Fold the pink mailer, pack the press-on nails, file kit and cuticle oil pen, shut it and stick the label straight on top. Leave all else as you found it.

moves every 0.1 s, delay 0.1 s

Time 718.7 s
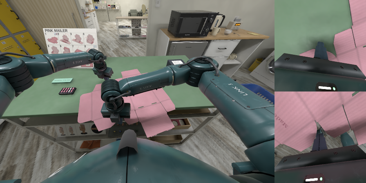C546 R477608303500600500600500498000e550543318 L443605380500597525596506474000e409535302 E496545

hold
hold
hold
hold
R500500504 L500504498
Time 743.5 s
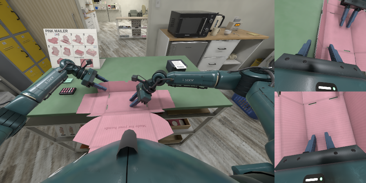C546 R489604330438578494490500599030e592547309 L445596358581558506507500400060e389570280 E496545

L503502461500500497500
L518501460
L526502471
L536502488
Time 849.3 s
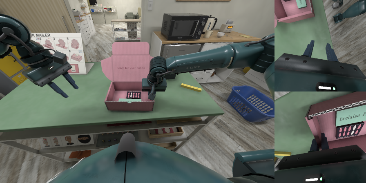C545 R517597341501597526400501501009e587523310 L430565317517599501459508409040e371534264 E495544

R500507500
hold
hold
hold
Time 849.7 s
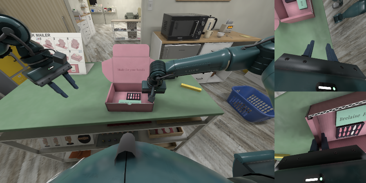C545 R517599341500597526400500501009e587524310 L430565317517599501459508409040e371534264 E495544

R500500500500500500540 L506501504501507501500
R500499500500500500540 L512502508502513502500
R500492498500500499538 L515503510502516503500
R500484496 L515503509502516503500
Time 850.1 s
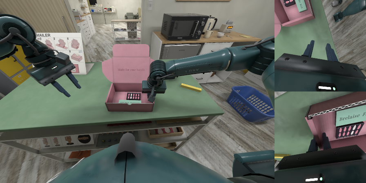C545 R517598340500597526400500501025e587523310 L433566320515599501447509415040e374534270 E495544

R500481495500500500500 L514503509502516503500
R500478494 L514503510502515503500
R500465491498500500500 L515503510502515503500
R503455489496503501500e505478490 L515503510502516502500
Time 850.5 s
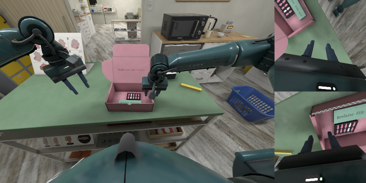C545 R517586337500597525400500501050e589518308 L440568324510599501426508433040e380534277 E495544

R518468497495514503500e517486486 L514502509503516502500
R534488507496526505500e527500484 L514502510503515503500
R542499512496533507500e529507483 L515503510502515503500
R543501513496534507500e528507482 L515503510502516503500
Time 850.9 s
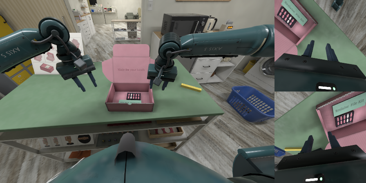C545 R527577338500598519404495528050e599516301 L446569328507600502414507450040e385534284 E495544

R542500513496533507500 L514503510502516502500
R542499513495533507500 L514503510502515502500
R543500513495533506500 L515503510502515503500
R541500513496533506500 L515502510503516503500
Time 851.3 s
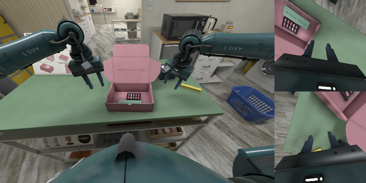C545 R546577344498599513431489572050e609520293 L452570333504600503404504473040e392534290 E495544

R541499513497533506500 L514502510503516502500
R541499513496533507500 L513504510502515502500
R541499513496533507500e512505486 L510510510501511502500
R541499513496533506500e510503487 L507516509501506501500
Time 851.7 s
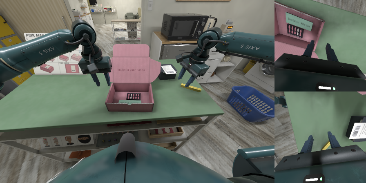C545 R564577350493599508476490597050e616523286 L458572337501600506400501496040e397534294 E495544

R541499513496533506500e508502489 L503520509501503501500
R540499514496532506500 L502520508501502501500
R538502516497531506500 L501512505500501500500
R532507519497527505500 L501504502
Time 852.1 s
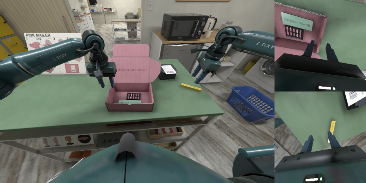C545 R582577356487599507527497596050e619524283 L459580341500600507400500501040e399537295 E495544

R518522527499516503500 L500500500
R504534532
R498526522
R498509508
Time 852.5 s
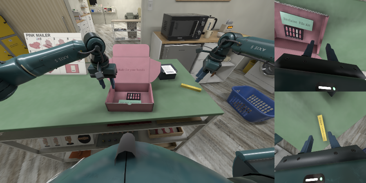C545 R589588367484598507546501589050e614528290 L460580341500600507400500501040e399537295 E495544

hold
hold
R500512501 L499515507496500500500
R500523501 L499529513493499500500
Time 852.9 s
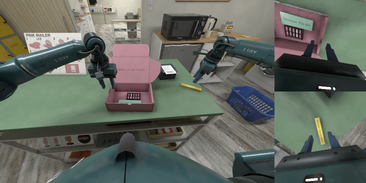C545 R588589368484598508545500589050e613529291 L459582342500600505400500501040e400538296 E495544

R500529501 L499532510495499500500
R500527500 L500528503
R500523500500500500500 L500527500
R500520500 L500525500
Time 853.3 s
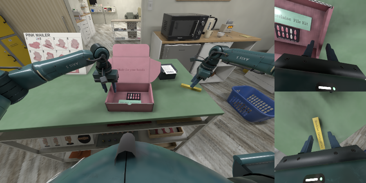C545 R589601368485598508545500589050e613533292 L459596345500600500400500500040e402545297 E495544

R499512500 L500515500
L500505500
hold
hold
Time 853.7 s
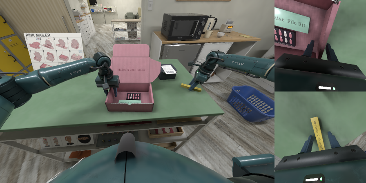C545 R588604368485598508545500589050e613534293 L459600345500600500400500500040e402546296 E495544

R501500500500500500460 L500500500500500500460
R500500500500500500460
R500500500500500500460
R500500500500500500460
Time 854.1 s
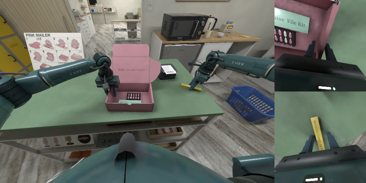C545 R588604368485598508545500589035e613534292 L459600345500600500400500500024e402546296 E495544

hold
hold
hold
hold
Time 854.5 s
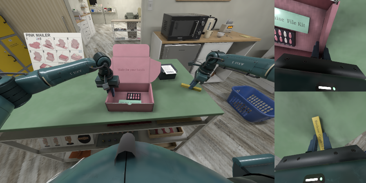C545 R588604368485598508545500589018e613534292 L459600345500600500400500500009e402546296 E495544

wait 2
R496478497500503500500e502488497
R489456493500507500500
R476454484500514500500
R464464475499522500500
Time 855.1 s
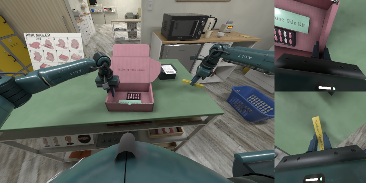C545 R583590365486598510555500583018e615528289 L459600345500600500400500500009e402546296 E495544

R459469472499526500500
R459470472500526501500
R456476475500528501500
R453483479499529500500e489483509
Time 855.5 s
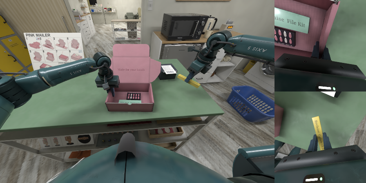C545 R565577353491598515584500554018e616522286 L459600345500600500400500500009e401546296 E495544

R450490483499530500500e480479517
R449495485500532501500e474481522
R448496486500533501500e468481525
R447496487500533501500e462480526
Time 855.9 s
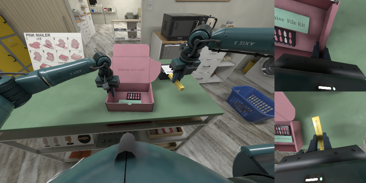C545 R542574345499598518600500510018e605513295 L459600345500600500400500500009e401546296 E495544

R447497487500532501500e457481525
R448497486500532501500e453481522
R449496486500532501500
R449496488500531500500
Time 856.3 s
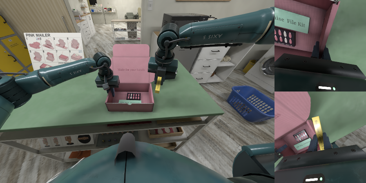C545 R516572339508598516590500457018e584505304 L459600345500600500400500500009e402546296 E495544

R455498501500526500500
R460501513500519501500
R460511509500510501500
R460520500
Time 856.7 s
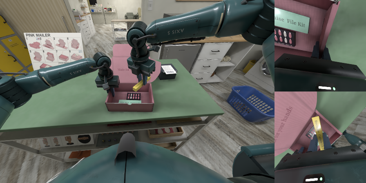C545 R498575341511599513577499437018e563504310 L459600345500600500400500500009e401546296 E495544

R474515498
R492505500
hold
hold
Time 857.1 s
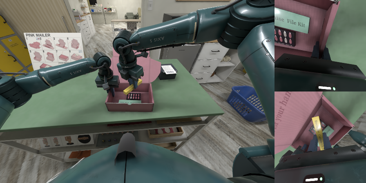C545 R493578341511598513578500437018e557507312 L459600345500600500400500500009e401546296 E495544

R500517500
R500534500
R500540500
R500537500
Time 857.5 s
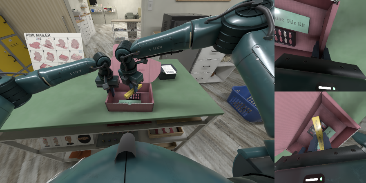C545 R493589341511598513578500437018e556512314 L459600345500600500400500500009e402546296 E495544

R500527499
R500516500
R501512500
R500511500
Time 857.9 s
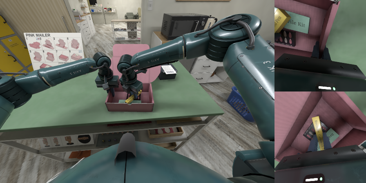C545 R493599340511598513578500437018e555517315 L459600345500600500400500500009e402546296 E495544

R500506500
hold
R500501500
hold
R500501500500500500510
hold
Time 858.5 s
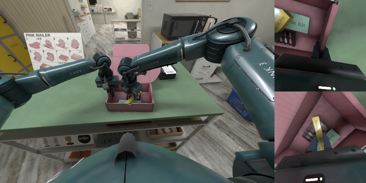C545 R493600340511598513578500437026e554518316 L459600345500600500400500500009e402546296 E495544

hold
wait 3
R500498500
R500490500
R500480500
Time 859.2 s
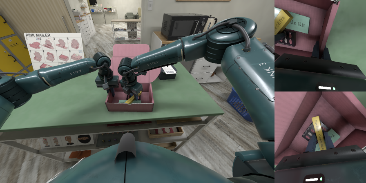C545 R493599340511598513578500437028e555517315 L459600345500600500400500500009e402546296 E495544

R500470500e503482494
R500464500
R500461500
R500463500
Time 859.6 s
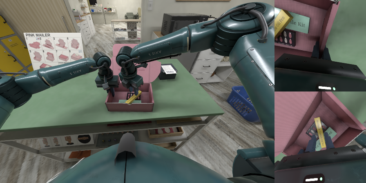C545 R493585340511598514578500437028e556509313 L459599345500600500400500500009e402546296 E495544

R500477500
hold
hold
hold
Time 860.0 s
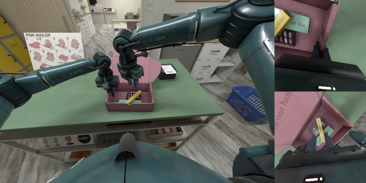C545 R493577340511598513578500437028e557506312 L459599345500600500400500500009e402546296 E495544

R509499500502485501538
R517497500504469502500
R520496500505464502500
R519497499505463502500
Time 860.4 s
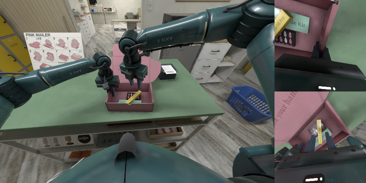C545 R498577341504598520593504463043e568506310 L459599345500600500400500500009e401546296 E495544

R518497499504464502500
R519497499504464502500e539505489
R519496498505464502500e539508487
R519496498505463502500e538513487
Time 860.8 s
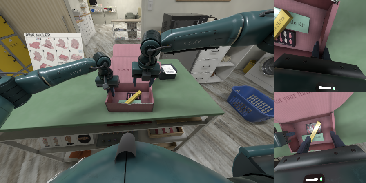C545 R506575340488596525598508518066e586509306 L459600345500600500400500500009e402546296 E495544

R519497498504463502500e536515486
R519497497504464502500
R518497496505464502500
R519497497505463502500
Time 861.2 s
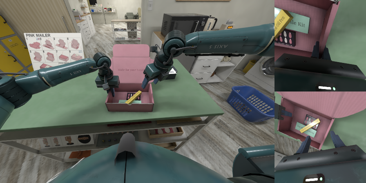C545 R516574339470593519569507572066e601517299 L459600345500600500400500500009e401547296 E495544

R520497496505463502500
R520497496505464502500
R520496496505464502500
R520496500504467503500
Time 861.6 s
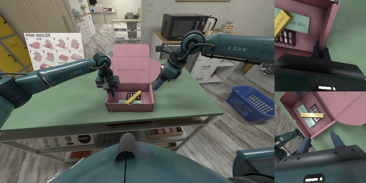C545 R525572337459591506520502598066e610524293 L459600345500600500400500500009e401547296 E495544

R520493520501487510500
R521489542496509517500e507510494
R523488553493519520500e504509497
R522487554493521521500
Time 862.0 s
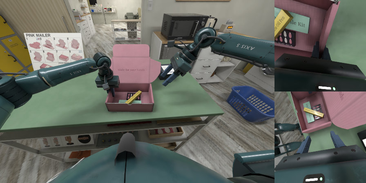C545 R534568352440580504520510597066e613529291 L459600345500600500400500500009e401546296 E495544

R522487555494522521500
R521490555495521520500
R513507554498520514500
R501523549501519507500
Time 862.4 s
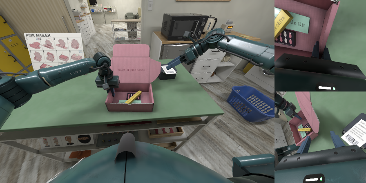C545 R542564373424563518541525587066e610535295 L459600345500600500400500500009e401546296 E495544

R478521533502517504500
R460508512503515504500e494497505 Le500499500
R465491486505510502500
R480478466506504501500
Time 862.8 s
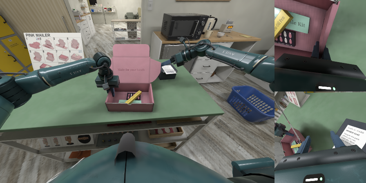C545 R532570384427557537559527576066e609534296 L459600345500600500400500500009e402546296 E495544

R486477461508499500500
R485483465508496499500
R486489471507491498500 L500500500
R488492477506487497500
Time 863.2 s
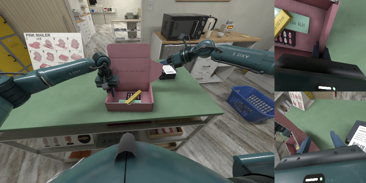C545 R525561367425552541556516582066e616531289 L459600345500600500400500500009e401546296 E495544

R487497487504481497500
R482499496501475499500
R479502508496473501500
R477503515494473501500
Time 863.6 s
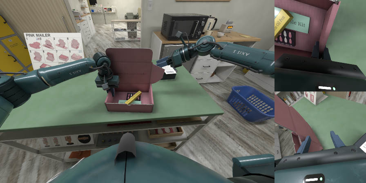C545 R520560365417553519530512595066e608535297 L459599345500600501400500501009e401546296 E495544

R476503512496478501500
R476502506499485501500e464501525
R480500495505493500500
R483498482512498499500
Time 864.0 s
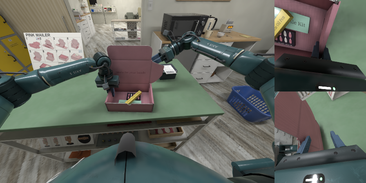C545 R509562368415552493501515599066e594537308 L459600345500600500400500500009e402546296 E495544

R486498477514500499500
R488499480513500500500
R491502486508500500500
R495502493
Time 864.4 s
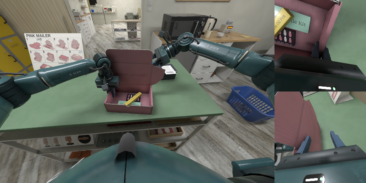C545 R504561361415553502500497600065e600536304 L459600344499600501400499504010e401546296 E495544

hold
hold
R496502498499500500460
R497502498500500500460
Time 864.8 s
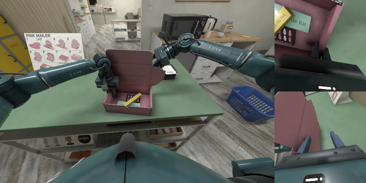C545 R504561360415553502500496600064e600536304 L459600344499600501400499504010e401546296 E495544

R498502499500500501460
R499501499500501501460
R500501500500501500461
hold
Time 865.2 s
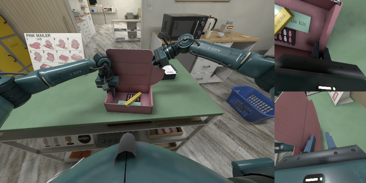C545 R503561359415553502500496600026e601536303 L459600345500600501400500501009e401546296 E495544

hold
hold
hold
hold
